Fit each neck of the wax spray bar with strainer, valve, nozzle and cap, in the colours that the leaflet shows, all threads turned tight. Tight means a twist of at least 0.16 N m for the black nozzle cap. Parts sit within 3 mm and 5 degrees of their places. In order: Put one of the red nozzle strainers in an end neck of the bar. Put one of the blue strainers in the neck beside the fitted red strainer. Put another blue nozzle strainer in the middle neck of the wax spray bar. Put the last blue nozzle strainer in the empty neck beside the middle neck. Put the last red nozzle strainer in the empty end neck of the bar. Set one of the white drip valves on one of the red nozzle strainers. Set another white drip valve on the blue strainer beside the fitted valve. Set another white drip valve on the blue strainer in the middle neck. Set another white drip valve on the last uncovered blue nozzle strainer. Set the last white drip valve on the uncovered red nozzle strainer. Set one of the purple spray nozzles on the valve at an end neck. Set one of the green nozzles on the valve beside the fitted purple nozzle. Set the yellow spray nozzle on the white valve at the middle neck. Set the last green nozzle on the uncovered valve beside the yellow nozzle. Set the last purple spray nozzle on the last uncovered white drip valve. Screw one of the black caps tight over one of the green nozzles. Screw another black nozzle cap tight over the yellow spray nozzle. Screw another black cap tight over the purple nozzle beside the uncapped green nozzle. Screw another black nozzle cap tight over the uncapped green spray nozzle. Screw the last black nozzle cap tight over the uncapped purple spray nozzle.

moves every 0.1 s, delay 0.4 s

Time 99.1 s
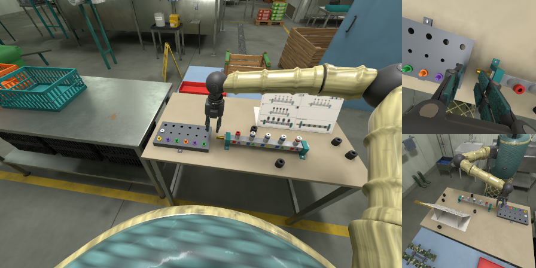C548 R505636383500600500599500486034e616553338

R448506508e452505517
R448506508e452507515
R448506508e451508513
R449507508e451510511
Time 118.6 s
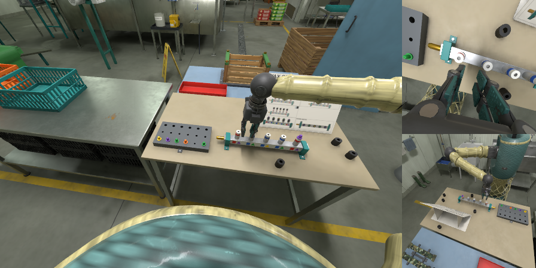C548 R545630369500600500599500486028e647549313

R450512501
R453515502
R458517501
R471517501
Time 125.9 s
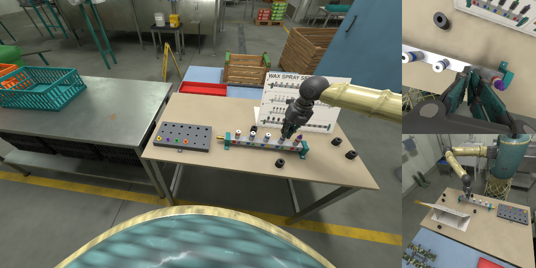C548 R597633370500600500599500486006e672558277

hold
R500500500
hold
hold
R499500500500500500522
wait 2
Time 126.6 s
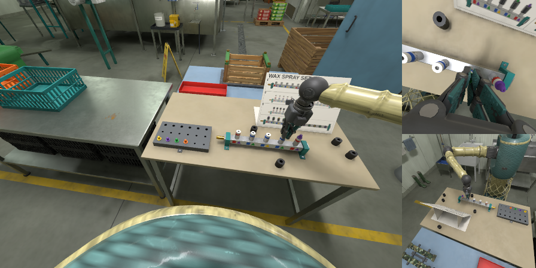C548 R597633370500600500599500486006e672558277

R500499500
hold
hold
R499498500
R499491500
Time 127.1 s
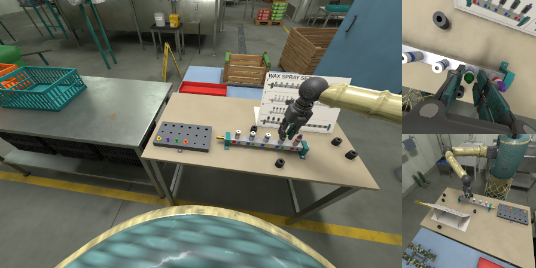C548 R597633370500600500599500486028e672558277

R496484500
R477485501
R457492502
R447498504
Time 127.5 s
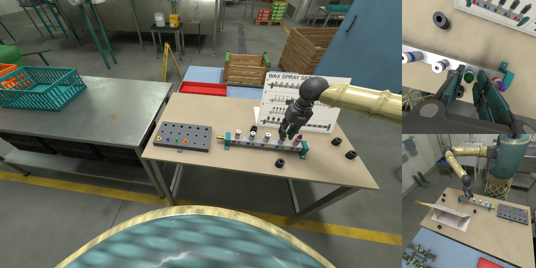C548 R597633370500600500599500486028e672557277

R446501504e480494536
R447502503e479497536
R448503503
R447503503
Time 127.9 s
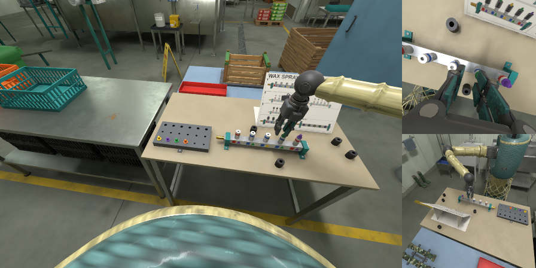C548 R584628371500600500599500486028e667553287

R446503503
R446503503
R447504503e468498535
R448504504e467502534
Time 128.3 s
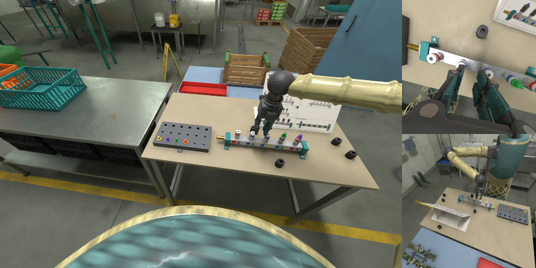C548 R560629372500600500599500486028e655550304

R447504504
R446504503
R447505503
R448505503
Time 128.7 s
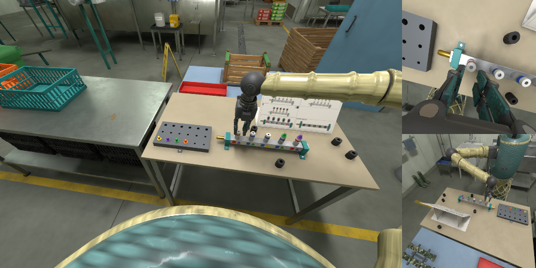C548 R537631373500600500599500486028e640549320

R448505503e458503527
R447505503e456505526
R447505503e455504524
R447505503e453504522
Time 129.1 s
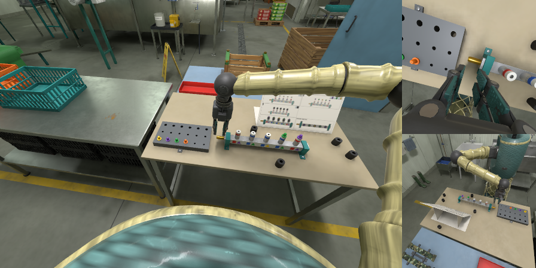C548 R513633375500600500599500486028e621548334

R447506503e452505520
R447506504e451506518
R448506504
R448507503
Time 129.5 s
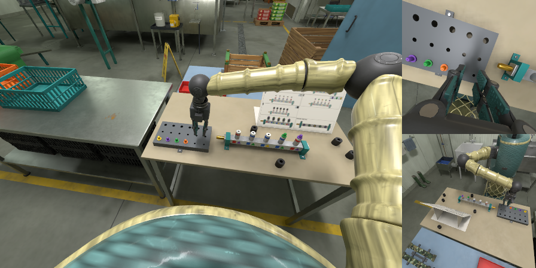C548 R490635376500600500599500486028e601550345

R448507503
R450508504
R454508503
R465508502
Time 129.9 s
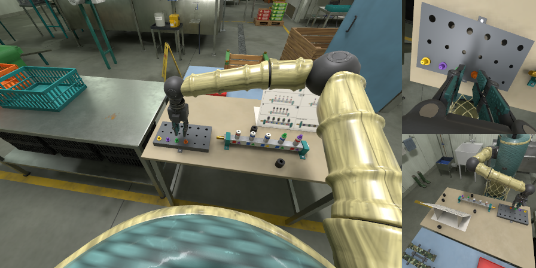C548 R466638377500600499599500486028e578552352

R478507502
R490504502
hold
hold
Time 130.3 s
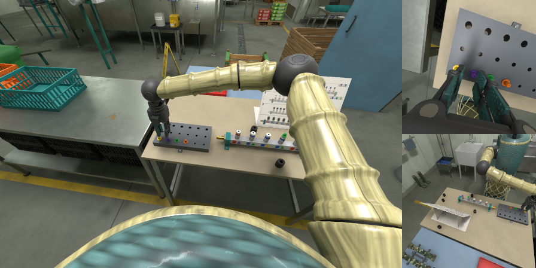C548 R445642378500600499599500486028e559556355

hold
hold
hold
hold
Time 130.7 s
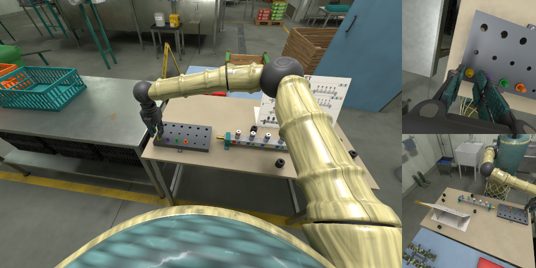C548 R440643378500600500599500486028e556557355

R501500500
hold
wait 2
R500508499
R500516499
